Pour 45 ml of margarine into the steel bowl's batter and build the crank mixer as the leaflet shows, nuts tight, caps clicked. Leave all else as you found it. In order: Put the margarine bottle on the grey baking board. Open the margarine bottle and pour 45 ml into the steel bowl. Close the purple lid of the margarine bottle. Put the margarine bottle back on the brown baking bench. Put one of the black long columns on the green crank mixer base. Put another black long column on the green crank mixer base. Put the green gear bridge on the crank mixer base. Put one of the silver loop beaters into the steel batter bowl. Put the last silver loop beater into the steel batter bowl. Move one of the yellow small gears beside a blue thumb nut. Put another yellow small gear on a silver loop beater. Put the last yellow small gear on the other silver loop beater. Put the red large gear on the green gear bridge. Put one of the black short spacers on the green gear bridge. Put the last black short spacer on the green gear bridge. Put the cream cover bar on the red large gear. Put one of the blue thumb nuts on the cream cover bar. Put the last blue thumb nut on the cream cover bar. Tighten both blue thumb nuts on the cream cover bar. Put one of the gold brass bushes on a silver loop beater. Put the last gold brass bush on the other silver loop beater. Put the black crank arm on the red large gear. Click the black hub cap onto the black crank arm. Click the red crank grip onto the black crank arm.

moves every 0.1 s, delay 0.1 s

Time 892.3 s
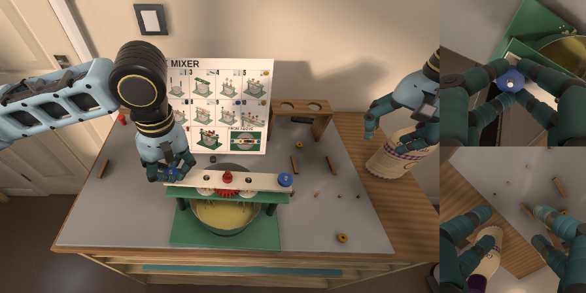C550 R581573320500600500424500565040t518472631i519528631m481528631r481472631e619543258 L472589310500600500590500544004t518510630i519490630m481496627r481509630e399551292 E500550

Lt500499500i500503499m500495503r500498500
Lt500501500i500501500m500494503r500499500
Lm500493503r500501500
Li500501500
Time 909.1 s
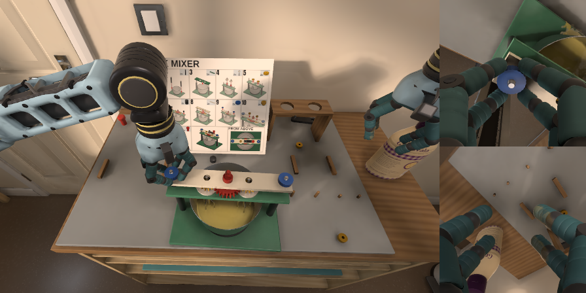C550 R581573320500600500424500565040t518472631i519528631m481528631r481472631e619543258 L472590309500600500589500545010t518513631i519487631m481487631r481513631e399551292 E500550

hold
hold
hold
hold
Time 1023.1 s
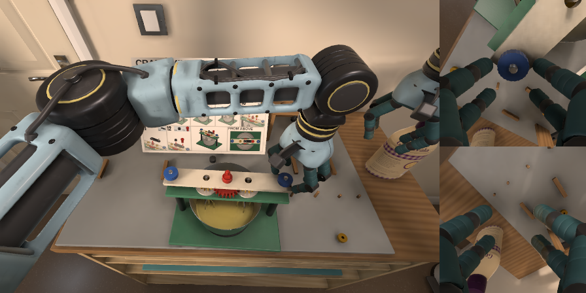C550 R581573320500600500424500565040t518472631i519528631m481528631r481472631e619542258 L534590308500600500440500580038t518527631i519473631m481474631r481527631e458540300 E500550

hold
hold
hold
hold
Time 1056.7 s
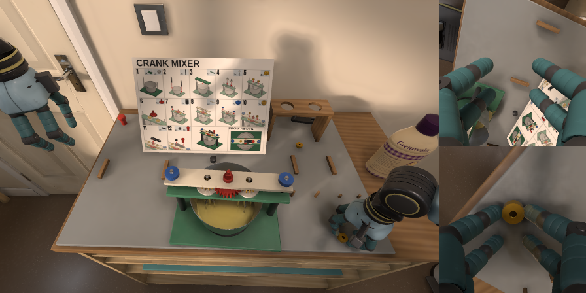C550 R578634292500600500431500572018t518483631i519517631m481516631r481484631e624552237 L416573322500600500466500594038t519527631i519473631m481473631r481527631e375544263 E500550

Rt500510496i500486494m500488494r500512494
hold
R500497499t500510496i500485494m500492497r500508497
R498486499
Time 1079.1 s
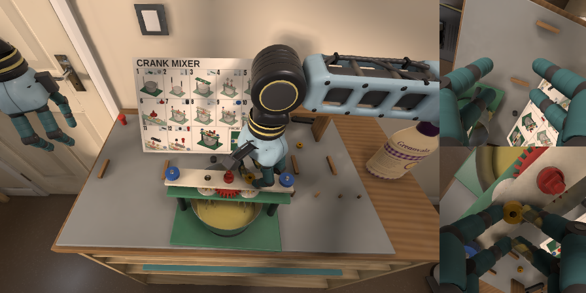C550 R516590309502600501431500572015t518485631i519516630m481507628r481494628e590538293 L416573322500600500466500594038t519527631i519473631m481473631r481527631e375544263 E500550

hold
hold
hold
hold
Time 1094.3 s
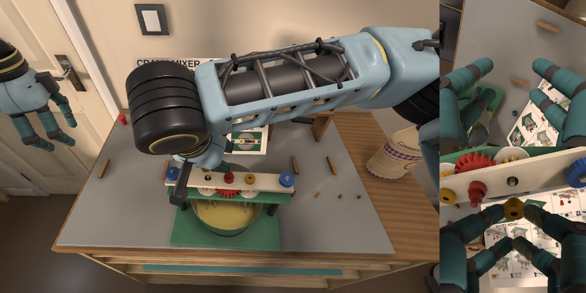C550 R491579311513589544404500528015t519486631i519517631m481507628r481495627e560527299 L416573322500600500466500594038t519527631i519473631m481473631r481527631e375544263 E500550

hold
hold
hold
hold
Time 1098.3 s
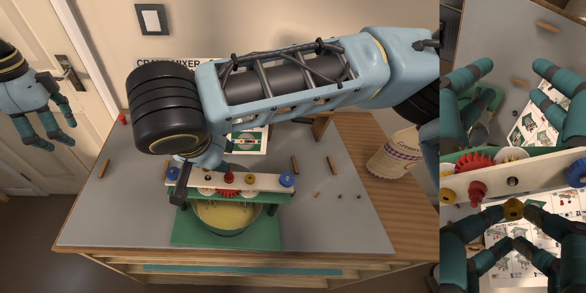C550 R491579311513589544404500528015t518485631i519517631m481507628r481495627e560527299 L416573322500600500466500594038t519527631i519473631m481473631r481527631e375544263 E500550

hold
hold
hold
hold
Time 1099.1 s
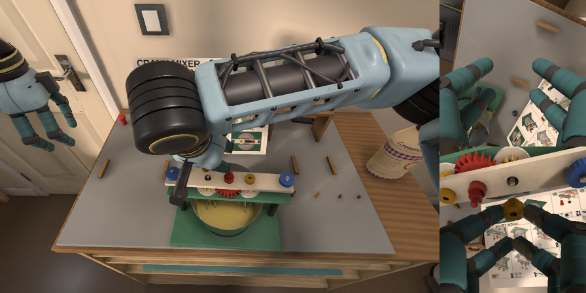C550 R491579311513589544404500528015t518485631i519517631m481507628r481495627e560527299 L416573322500600500466500594038t519527631i519473631m481473631r481527631e375544263 E500550

hold
hold
hold
hold
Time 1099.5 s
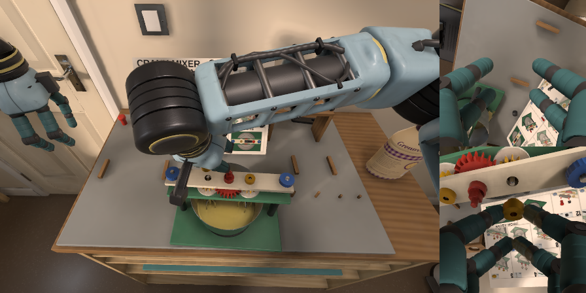C550 R491579311513589544404500528015t518485631i519517631m481507628r481495627e560527299 L416573322500600500466500594038t519527631i519473631m481473631r481527631e375544263 E500550

hold
hold
hold
hold
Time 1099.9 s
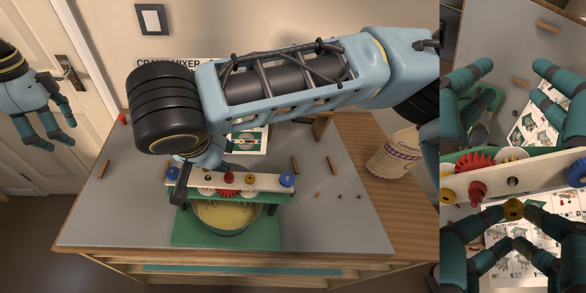C550 R491579311513589544404500528015t518485631i519517631m481507628r481495627e560527299 L416573322500600500466500594038t519527631i519473631m481473631r481527631e375544263 E500550

hold
hold
hold
hold
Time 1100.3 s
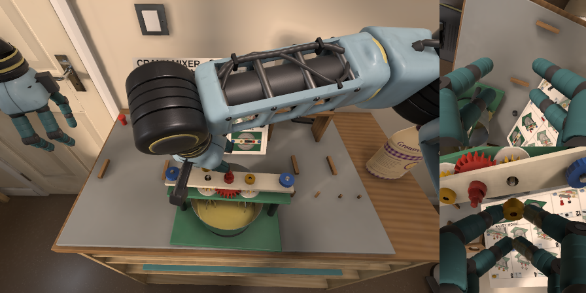C550 R491579311513589544404500528015t518485631i519517631m481507628r481495627e560527299 L416573322500600500466500594038t519527631i519473631m481473631r481527631e375544263 E500550

hold
hold
hold
hold
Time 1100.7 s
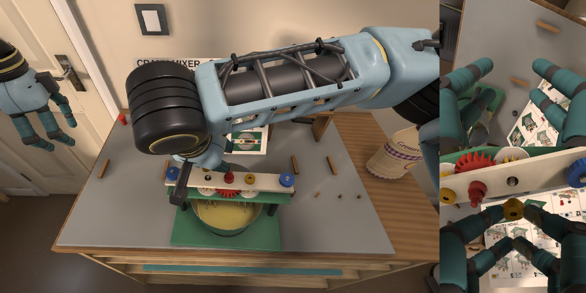C550 R491579311513589544404500528015t518485631i519517631m481507628r481495627e560527299 L416573322500600500466500594038t519527631i519473631m481473631r481527631e375544263 E500550

hold
hold
hold
hold
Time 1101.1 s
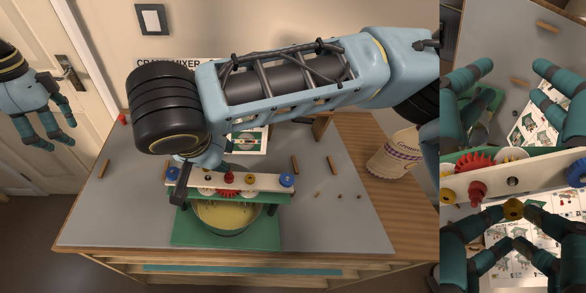C550 R491579311513589544404500528015t518485631i519517631m481507628r481495627e560527299 L416573322500600500466500594038t519527631i519473631m481473631r481527631e375544263 E500550

hold
hold
hold
hold
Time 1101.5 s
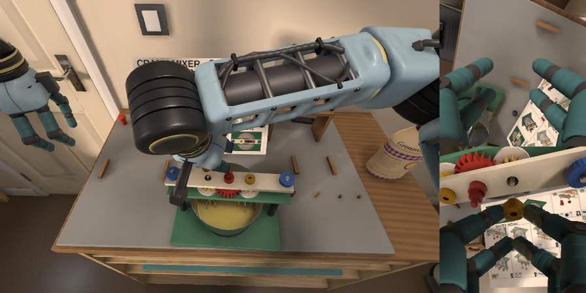C550 R491579311513589544404500528015t518485631i519517631m481507628r481495627e560527299 L416573322500600500466500594038t519527631i519473631m481473631r481527631e375544263 E500550

hold
hold
hold
hold
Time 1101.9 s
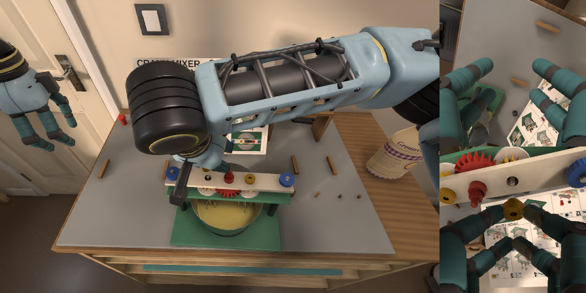C550 R491579311513589544404500528015t518485631i519517631m481507628r481495627e560527299 L416573322500600500466500594038t519527631i519473631m481473631r481527631e375544263 E500550

hold
hold
hold
hold
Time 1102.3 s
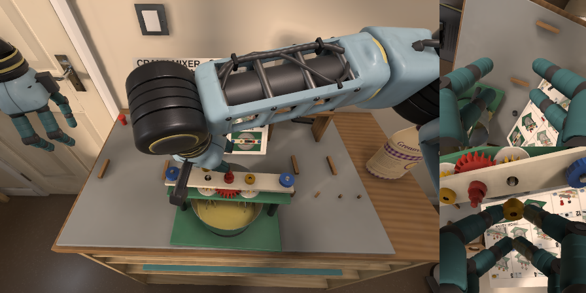C550 R491579311513589544404500528015t518485631i519517631m481507628r481495627e560527299 L416573322500600500466500594038t519527631i519473631m481473631r481527631e375544263 E500550

hold
hold
hold
hold
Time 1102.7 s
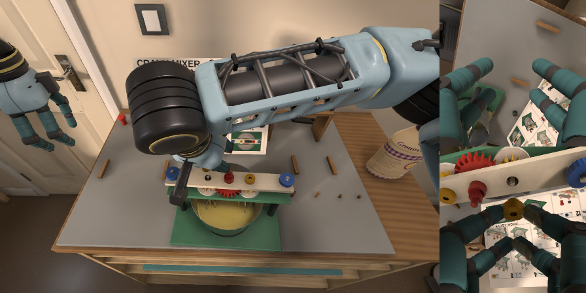C550 R491579311513589544404500528015t518485631i519517631m481507628r481495627e560527299 L416573322500600500466500594038t519527631i519473631m481473631r481527631e375544263 E500550

hold
hold
hold
hold
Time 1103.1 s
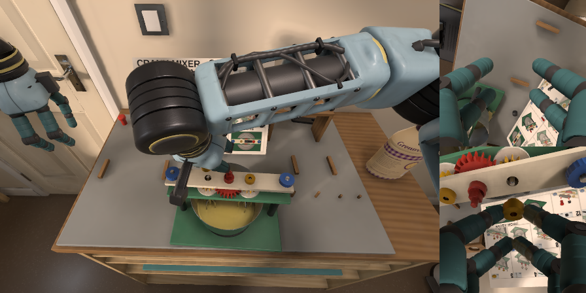C550 R491579311513589544404500528015t518485631i519517631m481507628r481495627e560527299 L416573322500600500466500594038t519527631i519473631m481473631r481527631e375544263 E500550

hold
hold
hold
hold
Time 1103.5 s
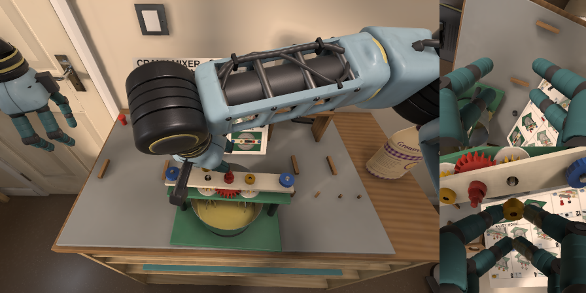C550 R491579311513589544404500528015t518485631i519517631m481507628r481495627e560527299 L416573322500600500466500594038t519527631i519473631m481473631r481527631e375544263 E500550

hold
hold
hold
hold
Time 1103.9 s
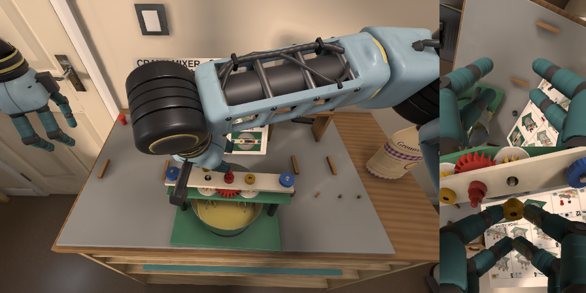C550 R491579311513589544404500528015t518485631i519517631m481507628r481495627e560527299 L416573322500600500466500594038t519527631i519473631m481473631r481527631e375544263 E500550

R501501499
R501503499
R501505499
R502505499
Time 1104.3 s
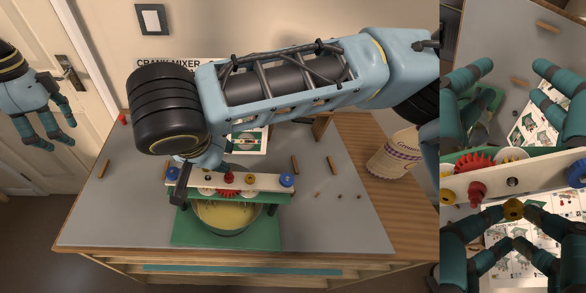C550 R491579311513589544404500528015t518485631i519517631m481507628r481495627e560528299 L416573322500600500466500594038t519527631i519473631m481473631r481527631e375544263 E500550

R502505499
R502505499
R501506499
R501505498
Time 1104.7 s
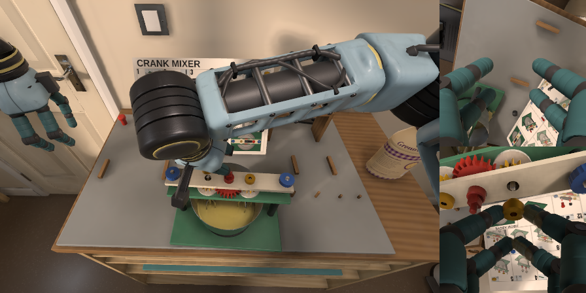C550 R492582311513589544404500528015t518485631i519517631m481507628r481495627e560529300 L416573322500600500466500594038t519527631i519473631m481473631r481527631e375544263 E500550

R501505498499499501500
R502505498
R502506499
R502506499
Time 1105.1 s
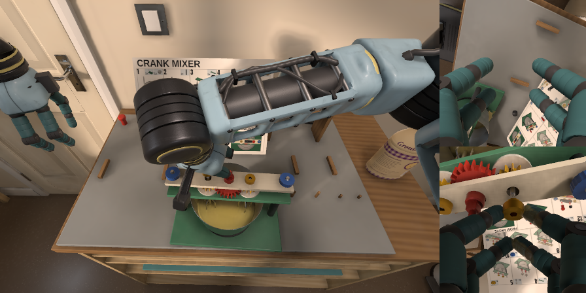C550 R492584311512590543404499527015t518485631i519517631m481507628r481495627e561530300 L416573322500600500466500594038t519527631i519473631m481473631r481527631e376544263 E500550

R501506499
R501505499
R501505499
R501505500
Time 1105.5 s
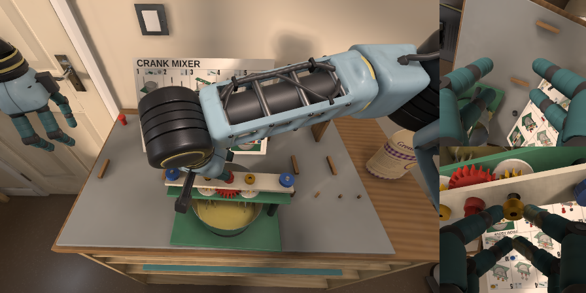C550 R492586311512590543404500527015t518485631i519517631m481507628r481495627e561531300 L416573322500600500466500594038t519527631i519473631m481473631r481527631e375544263 E500550

R501505500
R501505499
R501505499e499500500
R501505499e498498499
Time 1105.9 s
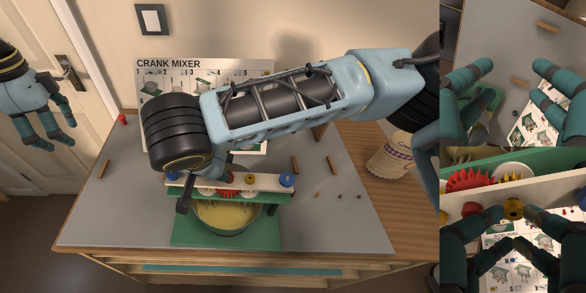C550 R492588312512590543404500527015t518485631i519517631m481507628r481495627e560532301 L416573322500600500466500594038t519527631i519473631m481473631r481527631e375544263 E500550

R501504499e500500500
R501499499e501503501
hold
hold
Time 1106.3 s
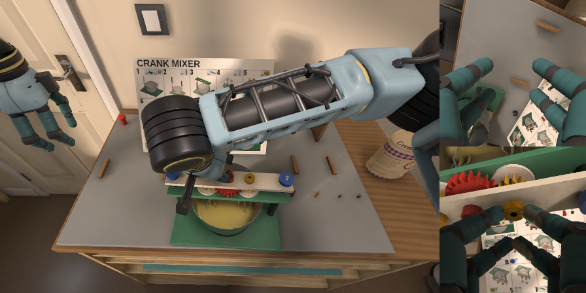C550 R492588312512590543404500527015t518485631i519517631m481507628r481495627e560532301 L416573323500600500466500594038t519527631i519473631m481473631r481527631e375544263 E500550

hold
hold
hold
hold
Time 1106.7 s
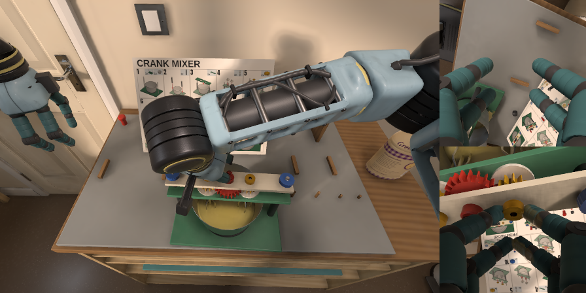C550 R492588311512590543404499527015t518485631i519517631m481507628r481495627e560532301 L416573322500600500466500594038t519527631i519473631m481473631r481527631e375544263 E500550

hold
hold
hold
hold
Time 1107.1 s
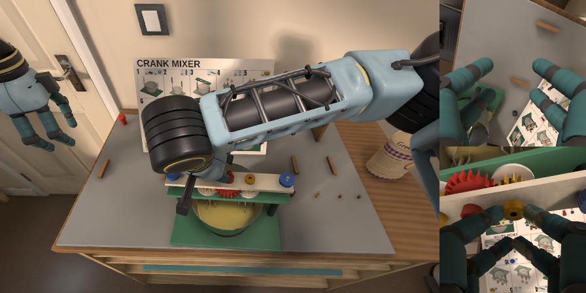C550 R492588311512590543404499527015t518485631i519517631m481507628r481495627e560532301 L416574322500600500466500594038t519527631i519473631m481473631r481527631e375544263 E500550

hold
hold
hold
hold
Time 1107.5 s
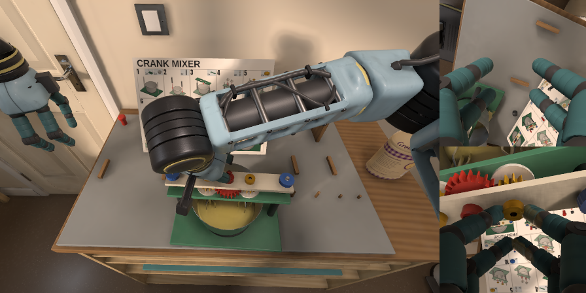C550 R492588311512590543404499527015t518485631i519517631m481507628r481495627e560532301 L416574322500600500466500594038t519527631i519473631m481473631r481527631e375544263 E500550

hold
hold
hold
hold
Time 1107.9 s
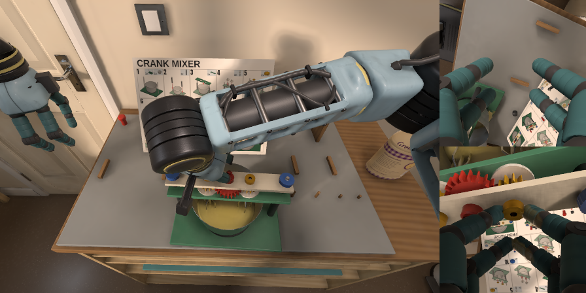C550 R492588311512590543404499527015t518485631i519517631m481507628r481495627e560532301 L416574322500600500466500594038t519527631i519473631m481473631r481527631e375544263 E500550

hold
Rt501509497i499484493
hold
hold
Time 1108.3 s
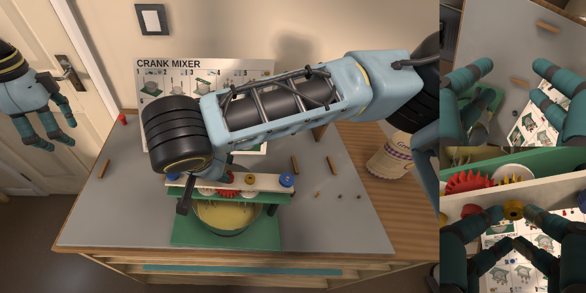C550 R492588311512590543404499527015t518485631i519516630m481507628r481495627e560532301 L416574322500600500466500594038t519527631i519473631m481473631r481527631e375544263 E500550

hold
hold
hold
hold
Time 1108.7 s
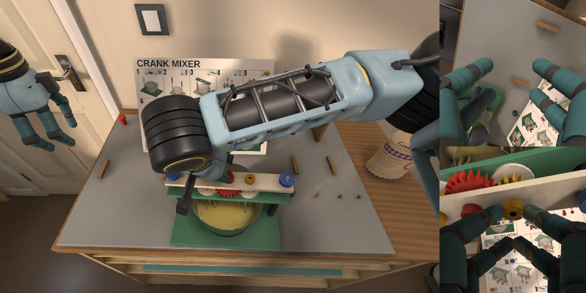C550 R492588311512590543404499527015t519485631i519516630m481507628r481495627e560532301 L416574322500600500466500594038t519527631i519473631m481473631r481527631e375544263 E500550

hold
hold
hold
hold
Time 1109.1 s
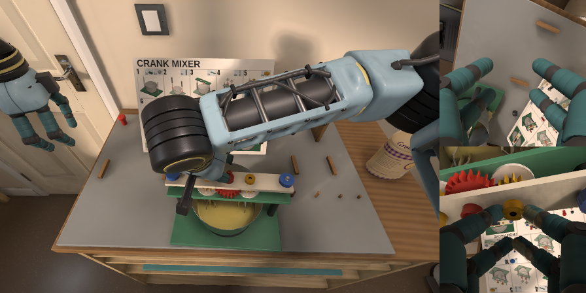C550 R492588311512590543404499527015t519485631i519516630m481507628r481495627e560532301 L416574322500600500466500594038t519527631i519473631m481473631r481527631e375544263 E500550

hold
hold
hold
hold
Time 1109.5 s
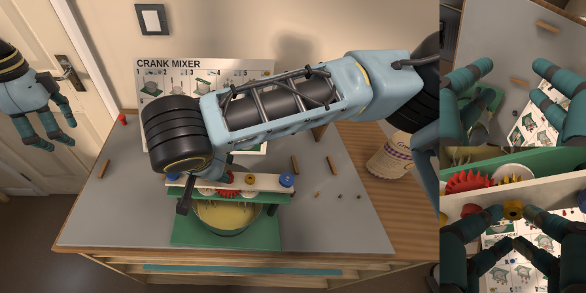C550 R492588311512590543404499527015t519485631i519516630m481507628r481495627e560532301 L416574322500600500466500594038t519527631i519473631m481473631r481527631e375544263 E500550

hold
hold
hold
hold
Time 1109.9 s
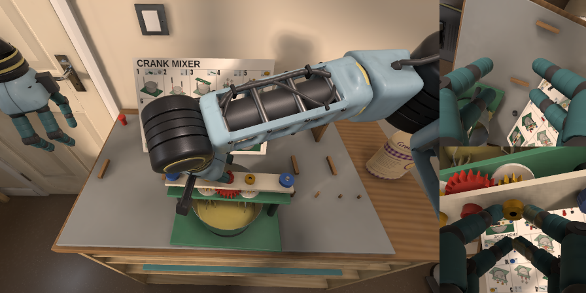C550 R492588311512590543404499527015t519485631i519516630m481507628r481495627e560532301 L416574322500600500466500594038t519527631i519473631m481473631r481527631e375544263 E500550

hold
hold
hold
hold
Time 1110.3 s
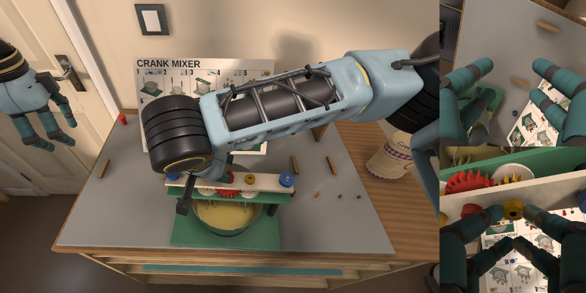C550 R492588311512590543404499527015t519485631i519516630m481507628r481495627e560532301 L416574322500600500466500594038t519527631i519473631m481473631r481527631e375544263 E500550

hold
hold
hold
hold
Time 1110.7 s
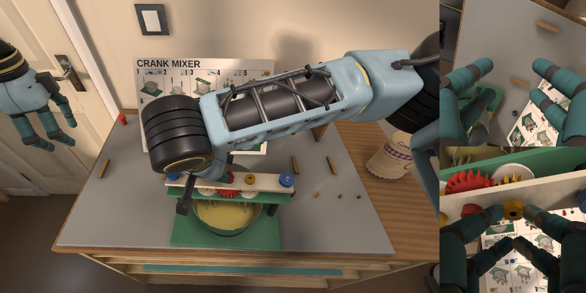C550 R492588311512590543404499527015t519485631i519516630m481507628r481495627e560532301 L416574322500600500466500594038t519527631i519473631m481473631r481527631e375544263 E500550

hold
hold
hold
hold
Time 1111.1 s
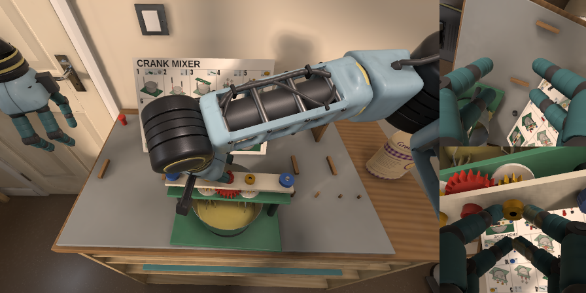C550 R492588311512590543404499527015t519485631i519516630m481507628r481495627e560532301 L416574322500600500466500594038t519527631i519473631m481473631r481527631e375544263 E500550

hold
hold
hold
hold
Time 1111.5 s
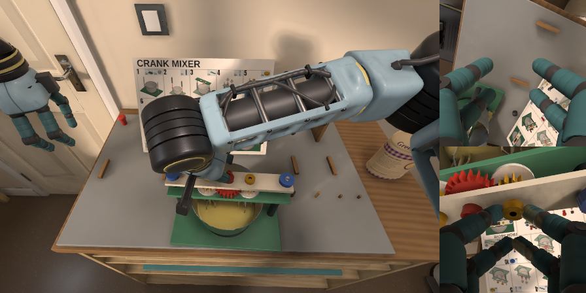C550 R492588311512590543404499527015t519485631i519516630m481507628r481495627e560532301 L416574322500600500466500594038t519527631i519473631m481473631r481527631e375544263 E500550

hold
hold
hold
hold
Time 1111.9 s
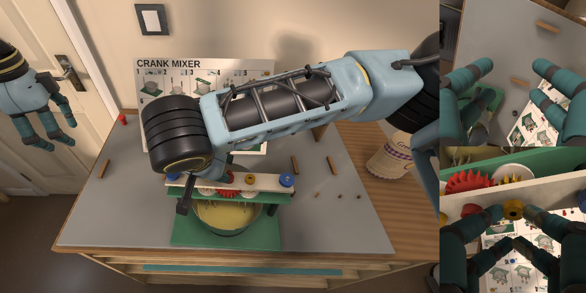C550 R492588311512590543404499527015t519485631i519516630m481507628r481495627e560532301 L416574322500600500466500594038t519527631i519473631m481473631r481527631e375544263 E500550

hold
hold
hold
hold
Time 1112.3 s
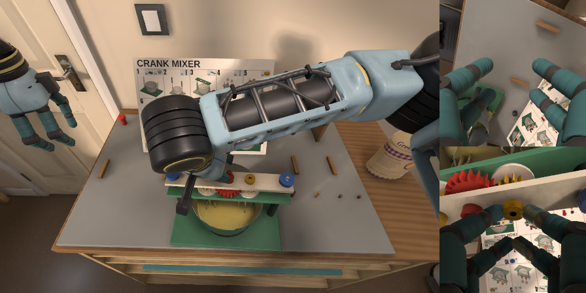C550 R492588311512590543404499527015t519485631i519516630m481507628r481495627e560532301 L416574322500600500466500594038t519527631i519473631m481473631r481527631e375544263 E500550

hold
hold
Ri501485494
hold
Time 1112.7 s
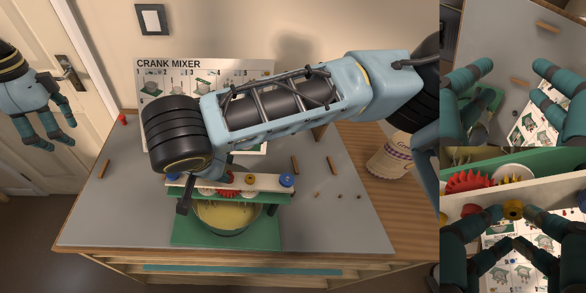C550 R492588311512590543404499527015t519485631i519516630m481507628r481495627e560532301 L416574322500600500466500594038t519527631i519473631m481473631r481527631e375544263 E500550

hold
hold
hold
hold
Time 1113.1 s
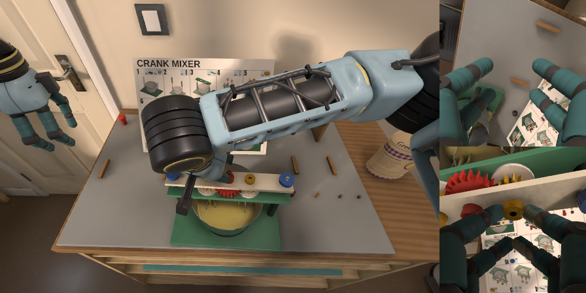C550 R492588311512590543404499527015t519485631i519516630m481507628r481495627e560532301 L416574322500600500466500594038t519527631i519473631m481473631r481527631e375544263 E500550

hold
hold
Rt500510497i501485494
Ri501485494
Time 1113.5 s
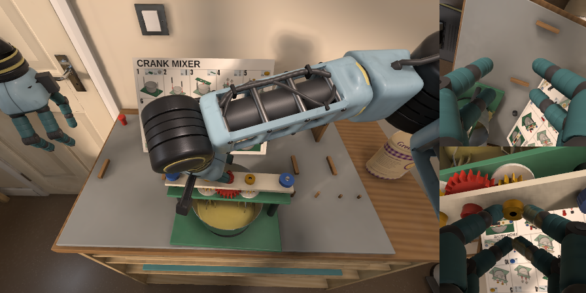C550 R492588311512590543404499527015t519485631i519516630m481507628r481495627e560532301 L416574322500600500466500594038t519527631i519473631m481473631r481527631e375544263 E500550

Ri501485494
Ri501485494
Ri501485494
Ri502485494
